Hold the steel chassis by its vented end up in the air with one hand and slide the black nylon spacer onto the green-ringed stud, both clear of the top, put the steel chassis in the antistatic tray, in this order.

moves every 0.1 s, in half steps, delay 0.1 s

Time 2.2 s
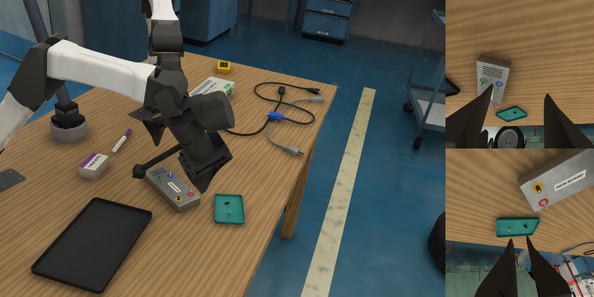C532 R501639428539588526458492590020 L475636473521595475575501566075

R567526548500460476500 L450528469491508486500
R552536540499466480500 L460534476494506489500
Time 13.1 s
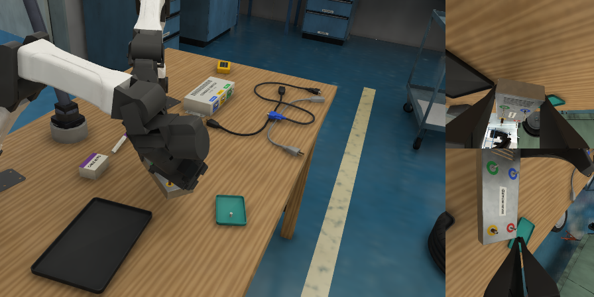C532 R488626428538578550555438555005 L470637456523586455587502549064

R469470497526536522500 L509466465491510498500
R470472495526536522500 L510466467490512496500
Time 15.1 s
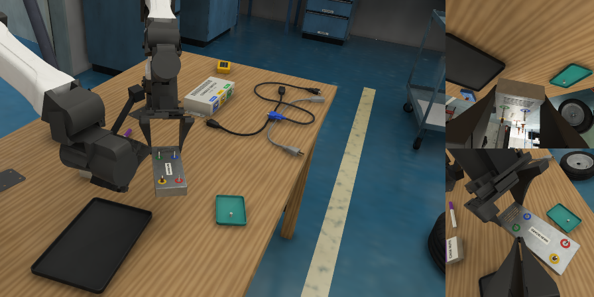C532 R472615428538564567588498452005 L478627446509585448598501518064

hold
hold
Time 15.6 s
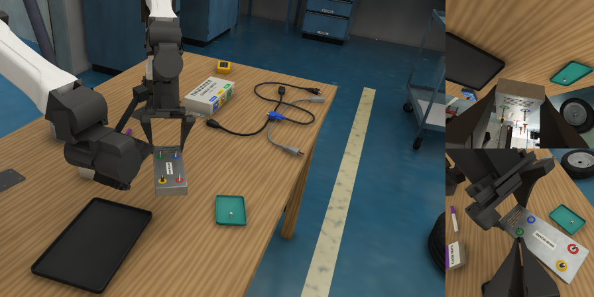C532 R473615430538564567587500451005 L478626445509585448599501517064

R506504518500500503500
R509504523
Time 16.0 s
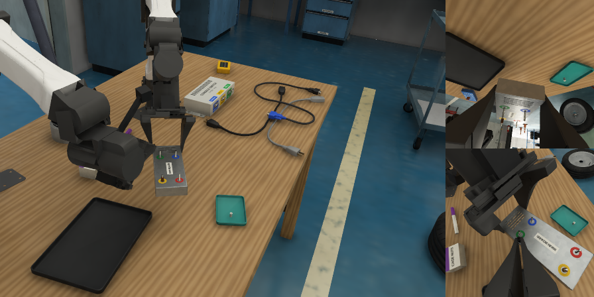C532 R474616433537564567587502451005 L478626445509585448599501517064

R512524526501500508500
R510522519501500508500
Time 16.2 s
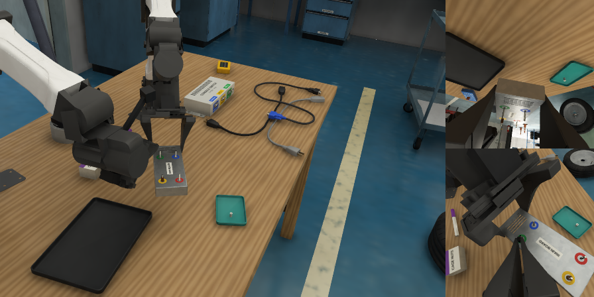C532 R475617434536564568587503451005 L478626445509585448599501517064

R505522512
hold
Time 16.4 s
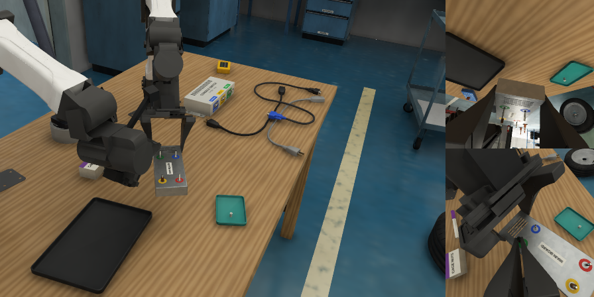C532 R476618436535565568587504451005 L478626445509585448599501517064

R500520503
R500520500
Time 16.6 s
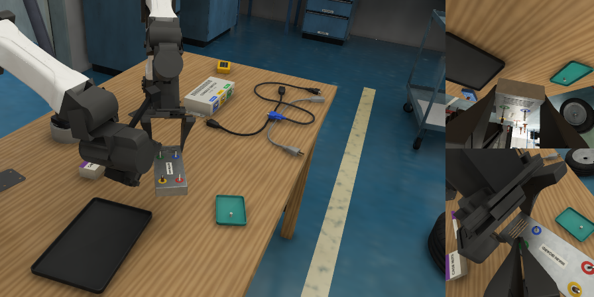C532 R476618437535565568587505451005 L478626445509585448599501517064

hold
hold
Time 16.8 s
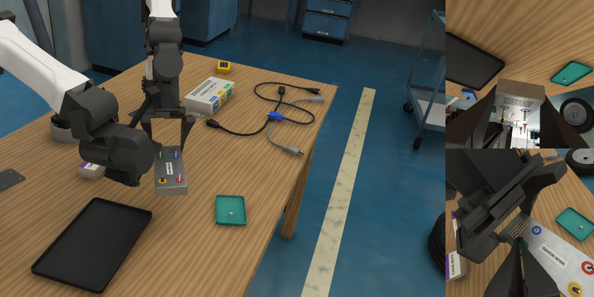C532 R476619437535565568587505451005 L478626445509585448599501517064

hold
R502520501 L504482480490498499500
R502524501500502506500 L501482480490496502500
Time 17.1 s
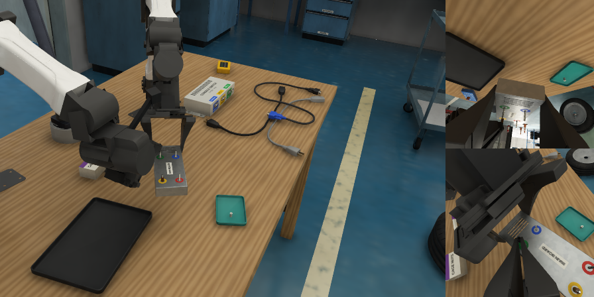C532 R476619437534565568587505451005 L478626445509585448599501517064

R500524500499502507500 L501482480490494502500
R500524500
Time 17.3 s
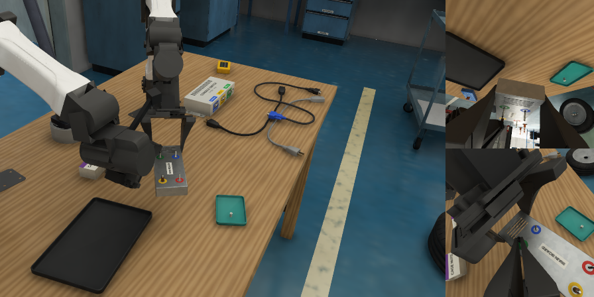C532 R476620437535565568587506450005 L478626445509585448598501518064

R500520500499500507500 L504480480489496501500
hold
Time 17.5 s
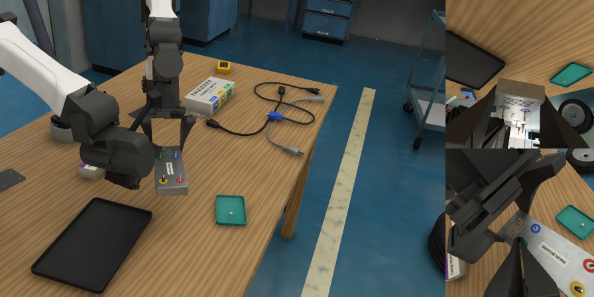C532 R476620436534565567587506450005 L478626445509585448598502519064

hold
L504482480490498499500
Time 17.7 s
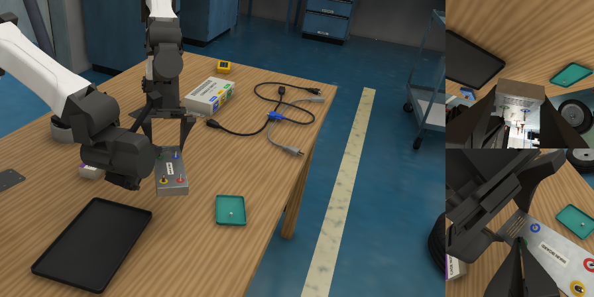C532 R476621436534566567587506450005 L478626445509585448598502520064

R499516502
R500518500 L503480479489496501500
R500520500501500508500
R499522502 L504482480
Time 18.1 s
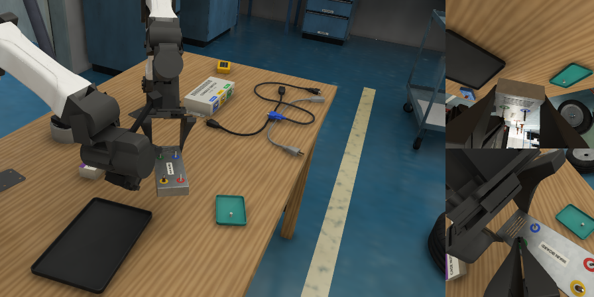C532 R476621436534565567587506450005 L478626445509585448598503520064

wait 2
R498524499498502509500 L503482479489496501500
R500526497496502510500
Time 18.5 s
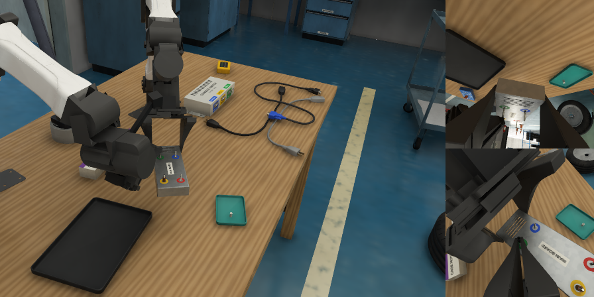C532 R476621436534565568587507450005 L478626445509585448598503521064

R498528496496502510500 L506484478
R498528496496502510500 L506484478490496499500
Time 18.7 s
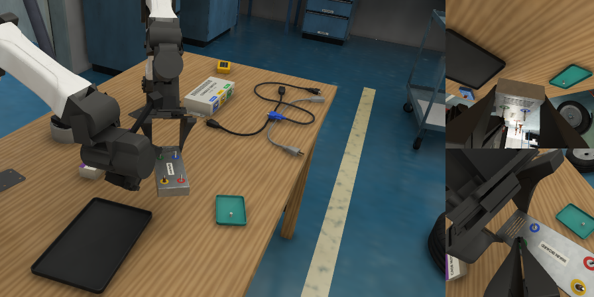C532 R476621436534566567586507450005 L478627445508585448598504522064

R498526496495504512500
R500524497 L504482480489496501500
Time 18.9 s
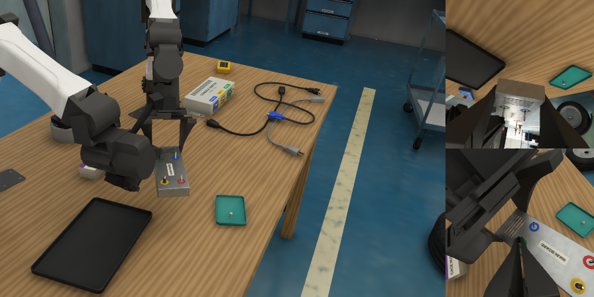C532 R476622436533566567586508450005 L478627445509585448597504522064

hold
L503482479
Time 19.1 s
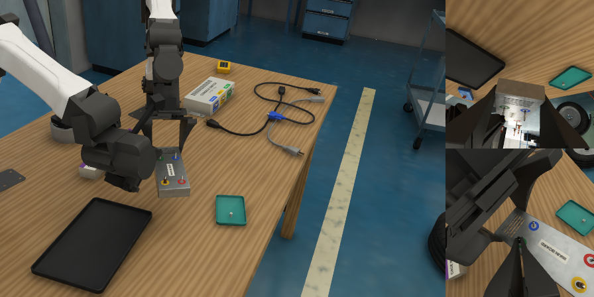C532 R476622436533568566585509449005 L478627445509585448597504523064

hold
hold
R498510496498502499500
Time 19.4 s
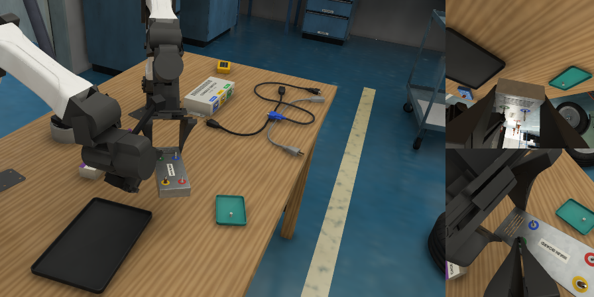C532 R476623436533568566585509449005 L478627445509585448597504523064

R497506492500502494500 L504482480
R497512495
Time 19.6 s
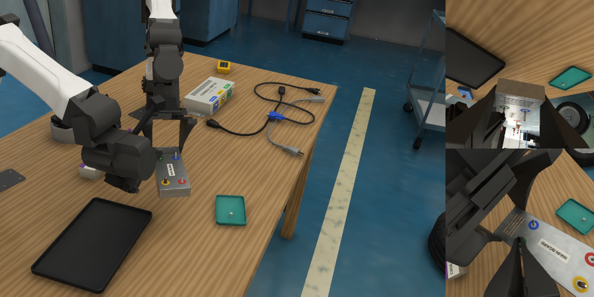C532 R476623435533568566585508448005 L478627445509585448597504523064

R497518495501500498500
R497516495
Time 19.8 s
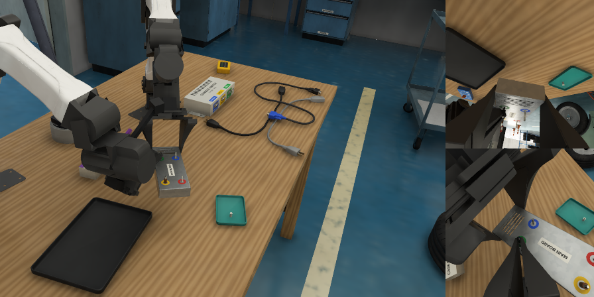C532 R476624435534567566585508448005 L478627445509585448597504523064

R497516495500502503500
hold
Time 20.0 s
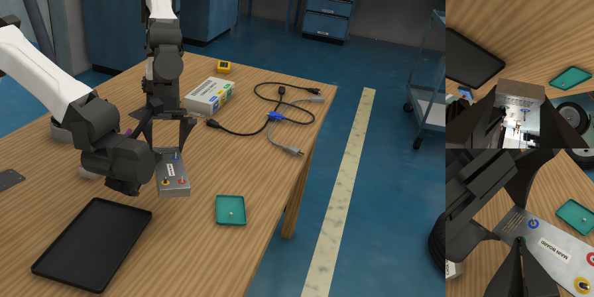C532 R476624435534567566586507449005 L478627445509585448597504523064

R497518495
hold
hold
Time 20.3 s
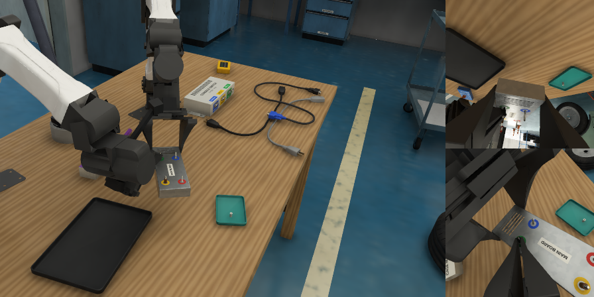C532 R476625435535566566586507449005 L478627445509585448597504523064

R498516493500502503510
R499514489502502501500 L504480477
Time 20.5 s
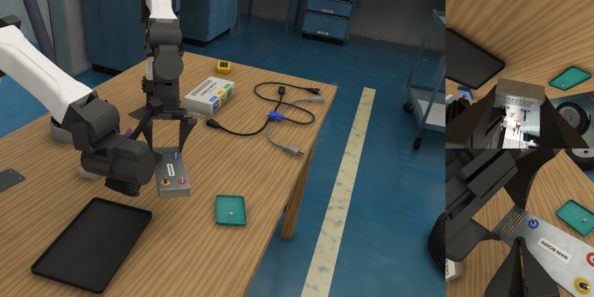C532 R476625435535566567586507449005 L478627445509585449597504523064

R494508476500502500500 L504472474487498499500
R486494464497500500500 L509466468484498500500
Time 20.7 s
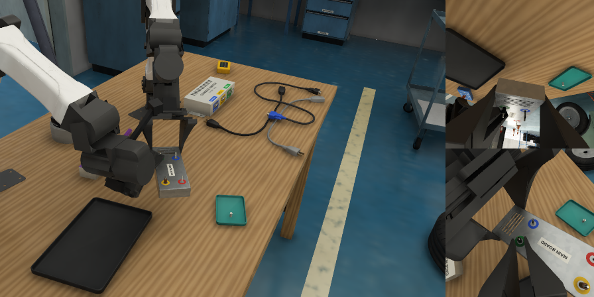C532 R476625435535566567585507449015 L478627445509585449597504523064

R464470456488492495500 L520474456483498496500
R442446454479484490500 L529486443485498493500
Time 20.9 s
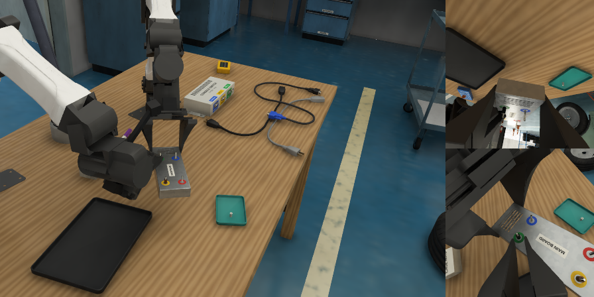C532 R475624433535566566585506448015 L478627445509585448597505524064

R424446468472476486500 L536504434489498491500
R415452487468472485500 L539516431492498491500
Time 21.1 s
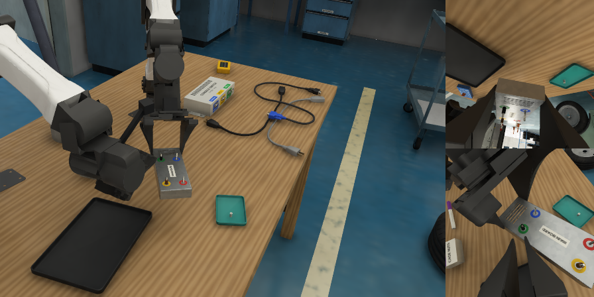C532 R472622429534568565587503451015 L479627443509585447597504524064

R421464500466468484500 L534524437494500492500
R431474501465466483500 L524524442495504493500
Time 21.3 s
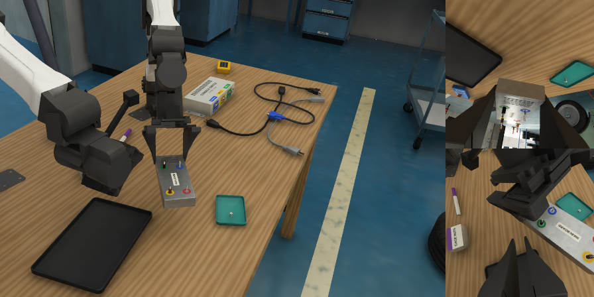C532 R464618428531572562591497458015 L481630438511585448597502524064

R440486490466466484500 L505516443494510495500
R449496479465466485500 L486506443491516498500
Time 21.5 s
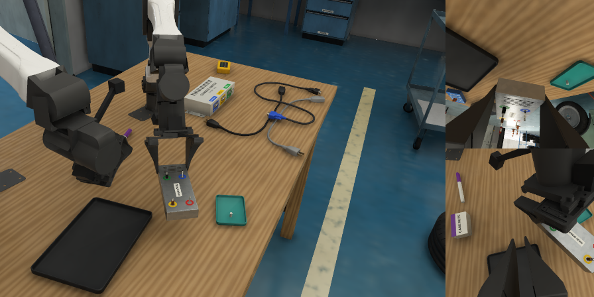C532 R459616428529576558594488468015 L483634435511586450597501523064

R456512465467466490500 L471494448489522498500
R464520453467464492500 L454486452489528498500
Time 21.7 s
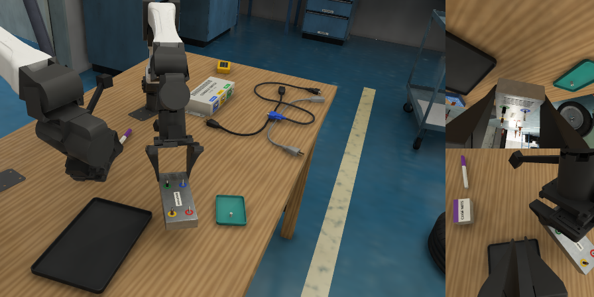C532 R454616427527580553596482479015 L482637432510586450598500520064

R470524443468462494500 L443478456490530499500
R476528439467462495500 L439474457489528501500
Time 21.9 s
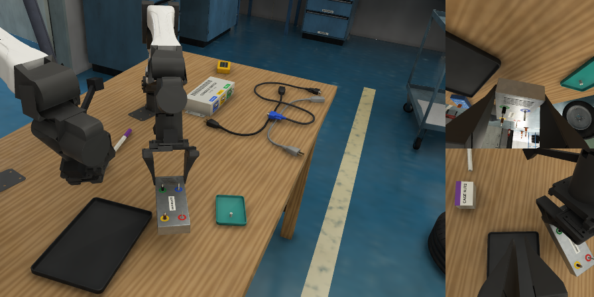C532 R451617424524584548597478491015 L480637430507586449599500513064

R477530441469462497500 L440474459489526501500
R476528445470462498500 L446478461489522501500
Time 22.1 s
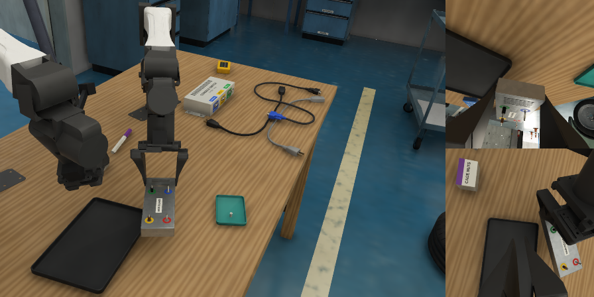C532 R449619419521588542597475504015 L475637428502586449600500505064

R481524446470460495500 L451482462490520499500
R483520446468460494500 L452484461490518499500
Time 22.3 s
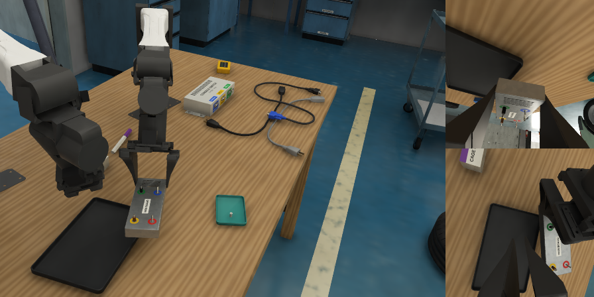C532 R447622415517591537595475517015 L470636426499585448600501499064

R483516446470460495500 L452484461490518499500
R483514446470460498500 L452484461490520499500
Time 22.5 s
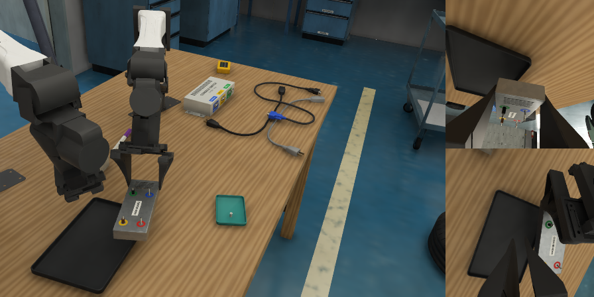C532 R445623411515594530592476531015 L467637424497585448600500494064

R481512446472460502500 L449482461490522499500
R479510445473460503500 L448482463489524501500
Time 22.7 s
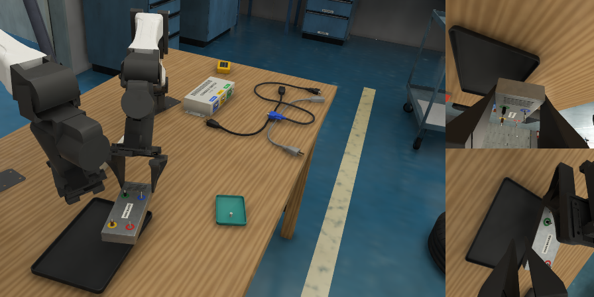C532 R444624407512596524587478543015 L463637423494585448599500489064

R482510442476458506500 L449484464489524501500
R484512439477458509500 L451488465490524502500
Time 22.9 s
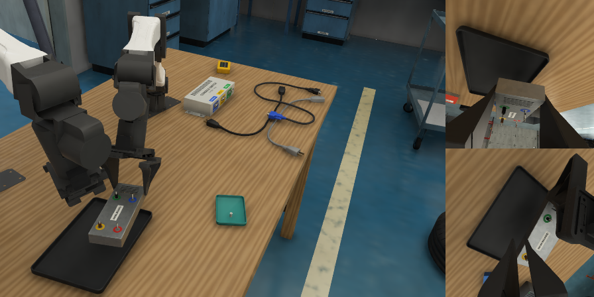C532 R442625403509598518582482555015 L459637421492585448599500483064

R486518437478458510500 L457498468490522502500
R490522438482460511500 L465508470490518502500
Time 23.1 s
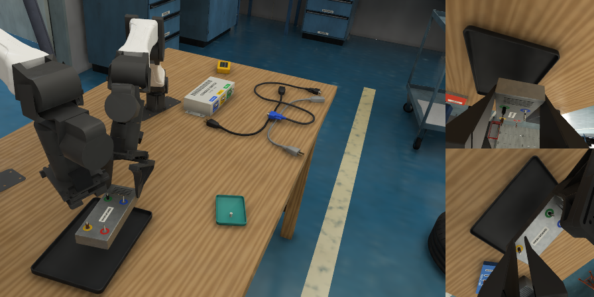C532 R440626397505599510572490568015 L455638419487585449597500476064

R496520446486468509500 L474510475490512502500
R503518457489476506500 L484504473
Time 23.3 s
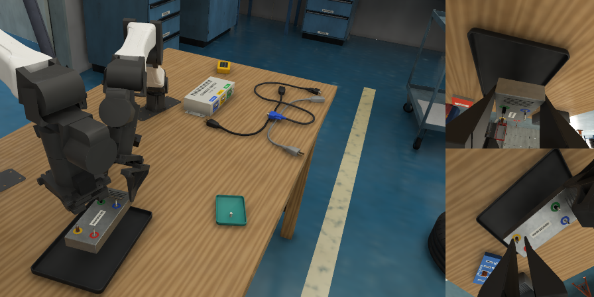C532 R439627394501600507566494575015 L453640418485585450596500472064

R502512473
L490496481
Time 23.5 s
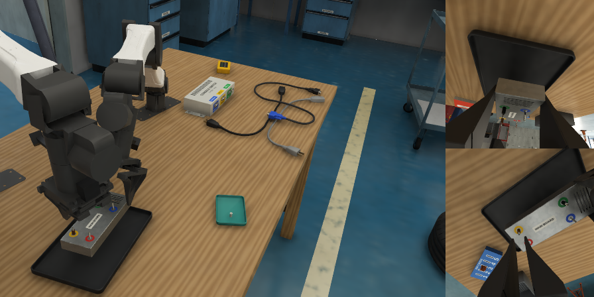C532 R439629390499600504560498580015 L452641418484585449596500471064

R505504488
hold
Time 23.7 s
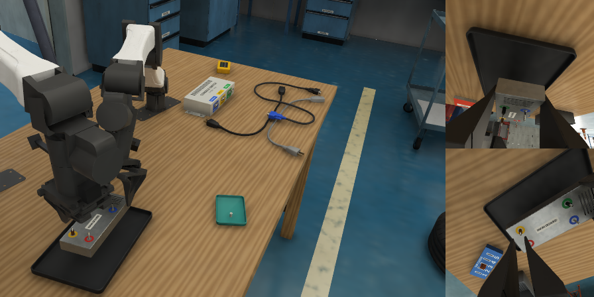C532 R439629389498600503558499581015 L452641417485584449596500471064

L490496484
L488502484492504503500
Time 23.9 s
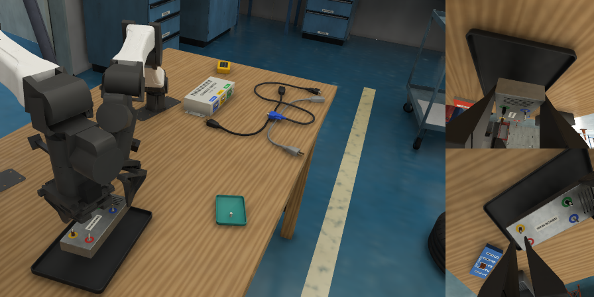C532 R439629389498600503558499581015 L452641417485585449596500471064

L486512485493502505500
L483526486495502506500
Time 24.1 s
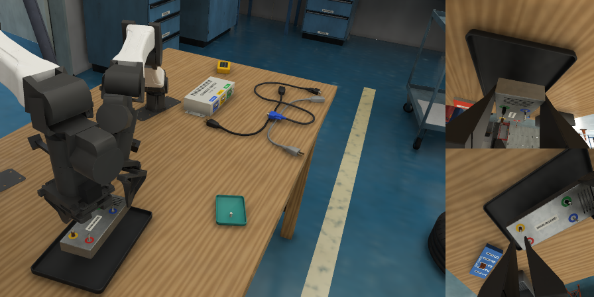C532 R439629389498600503558499581015 L452642417484585449596500471064

L481534486498502506500
L482532484
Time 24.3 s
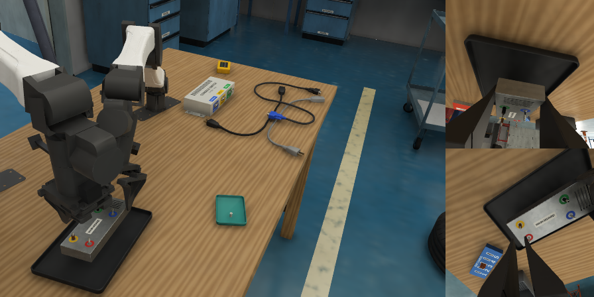C532 R439629389498600503558499581015 L452645418484585450596501471064

L485530484
L489532488496502505500
